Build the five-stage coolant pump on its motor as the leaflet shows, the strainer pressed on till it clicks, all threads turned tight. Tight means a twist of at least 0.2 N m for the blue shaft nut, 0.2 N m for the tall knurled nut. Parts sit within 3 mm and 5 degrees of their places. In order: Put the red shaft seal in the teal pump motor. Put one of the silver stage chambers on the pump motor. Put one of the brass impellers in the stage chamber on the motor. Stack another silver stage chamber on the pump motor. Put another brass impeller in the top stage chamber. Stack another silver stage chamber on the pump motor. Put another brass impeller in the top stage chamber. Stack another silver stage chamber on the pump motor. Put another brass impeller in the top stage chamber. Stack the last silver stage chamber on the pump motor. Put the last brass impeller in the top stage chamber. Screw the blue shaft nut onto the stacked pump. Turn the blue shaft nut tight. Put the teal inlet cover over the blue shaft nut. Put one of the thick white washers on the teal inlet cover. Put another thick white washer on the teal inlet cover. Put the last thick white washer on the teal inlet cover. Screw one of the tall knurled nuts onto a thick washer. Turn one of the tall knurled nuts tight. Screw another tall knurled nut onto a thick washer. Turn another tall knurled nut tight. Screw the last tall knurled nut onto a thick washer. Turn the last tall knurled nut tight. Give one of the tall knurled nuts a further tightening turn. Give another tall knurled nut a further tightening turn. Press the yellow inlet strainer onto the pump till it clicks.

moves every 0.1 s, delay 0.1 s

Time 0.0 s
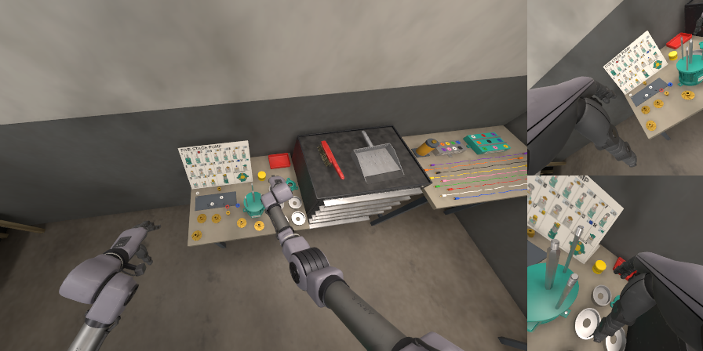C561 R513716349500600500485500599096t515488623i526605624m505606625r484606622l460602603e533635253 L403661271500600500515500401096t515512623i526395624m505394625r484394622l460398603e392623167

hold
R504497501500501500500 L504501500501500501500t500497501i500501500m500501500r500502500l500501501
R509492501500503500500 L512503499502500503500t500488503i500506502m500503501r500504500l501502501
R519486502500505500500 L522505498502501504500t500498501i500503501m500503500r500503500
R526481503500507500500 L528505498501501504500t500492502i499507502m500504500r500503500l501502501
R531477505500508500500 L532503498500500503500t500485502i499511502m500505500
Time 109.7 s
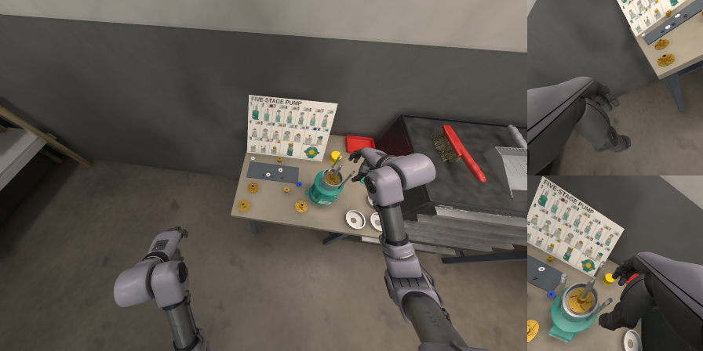C561 R585637331490599510522493597063t515510624i525592625m505583625r489540566l473538560e600639237 L429664269495600498512499401059t515490625i524416626m505416625r486415622l464416609e463652182

R531534488504513496500t500511500m500489500
R534539487505514496500t500510500m500489500
R535541487505515495500t500509500m500489500
R535541487505515495500t500509500m500495500
R533541488505514495500t500498500i500499500m500499500
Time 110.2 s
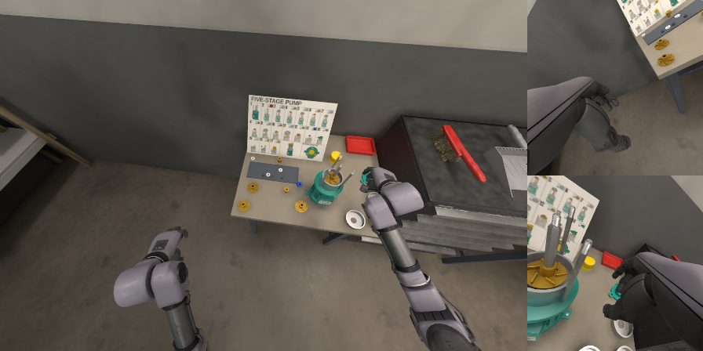C561 R603657325501598519545483588039t515525624i525593625m505567625r489540566l473538560e608639217 L429664269495600498512499401059t515490625i524416626m505416625r486415622l464416609e463652182

R534541488505514494500t500506498i499492500m500496498r500500499l500500499
R535542487504515494500t499500500i500498500m500498500r500500501l500499500
R533540488503515494500t500502500i500497500r500500501l500500501
R531537489503514494500t500501501i500496500l500500501
R527533490503512495500i499492500
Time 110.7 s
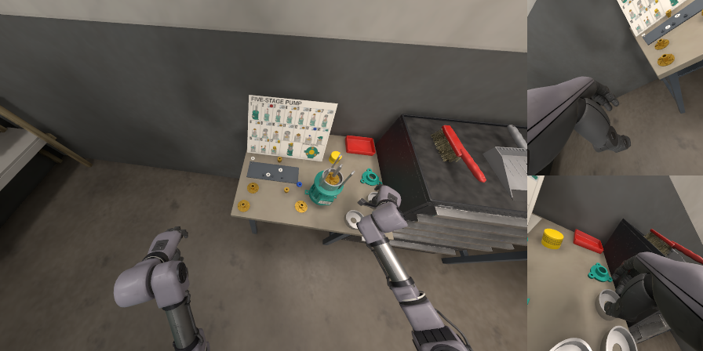C561 R621678319517596523563471572034t515527624i524587625m505565625r489540566l473537560e605641208 L429664269495600498512499401059t515490625i524416626m505416625r486415622l464416609e463652182

R522527492502510496500i499490500
R518522494502508497500t500501500i499490500
R512514497501505497500i499489500
R508510497500504498500i499489500
R504505499t500506498i500498499m500497499r500500499l500500499
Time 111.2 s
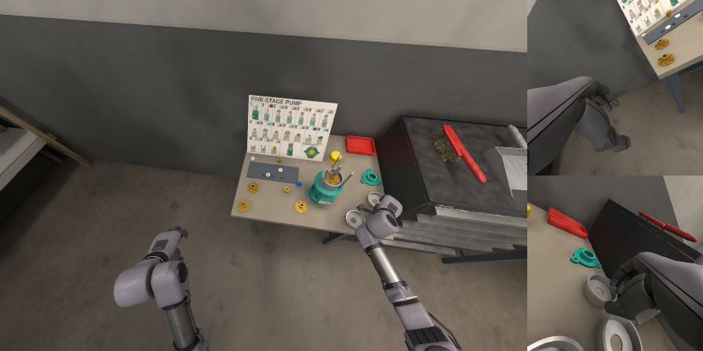C561 R630688316525594523570466563025t515529625i523572626m505565625r489540566l473537560e602643208 L429664269495600498512499401059t515490625i524416626m505416625r486415622l464416609e463652182

Rt502520494i500494498m500491497r500500497l500500498
Rt500499500i500497500m500501500r500500499l500500499
Rt500501500i500496500m500499500
Rt499489503i500499501m500505502r500500502l500500501
Rr500500501
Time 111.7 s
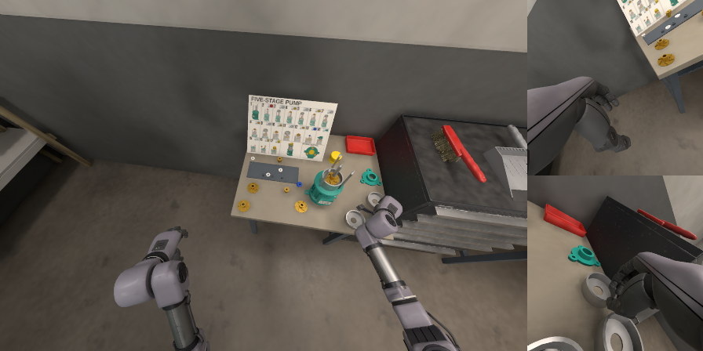C561 R630689316525594522571466562013t515535623i522565625m505562624r489540565l473537559e601643208 L429664269495600498512499401059t515490625i524416626m505416625r486415622l464416609e463652182

hold
hold
R497504505
R494508509
R493512510
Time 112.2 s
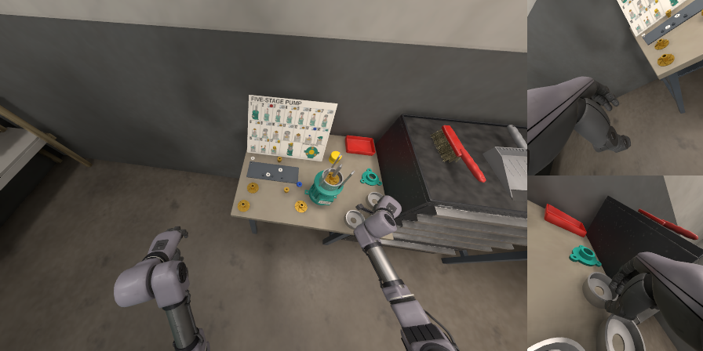C561 R629691318525594522571466562021t515529624i522565625m505565625r489540566l473537560e599644210 L429664269495600498512499401059t515490625i524416626m505416625r486415622l464416609e463652182

R495515506t500503500i500498500m500498500
R498515503t500506500i500495500m500495500
R499513501m500494500
Rt500505500i499495500m500494500
R500502500t500505500i500495500m500494500
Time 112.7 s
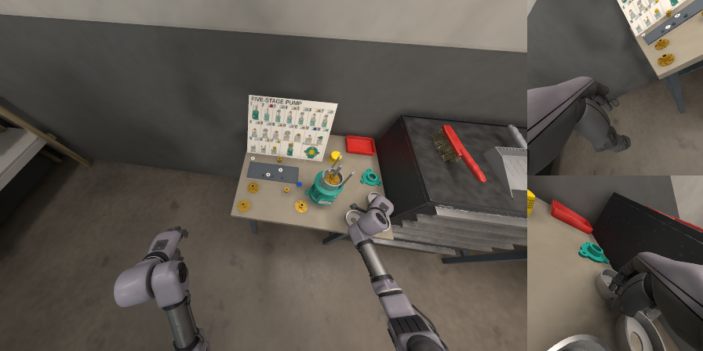C561 R628697320525594522571466562009t515535624i522560625m505559626r489540566l473537560e595646213 L429664269495600498512499401059t515490625i524416626m505416625r486415622l464416609e463652182

Rt500505500i499495500m500494500
Rt500501500i499494500m500494500
Rt500499500i499494500m500499500
Rt501510497i500496498m500495497
Rt503527489i499490495m500488493r500500497l500500498
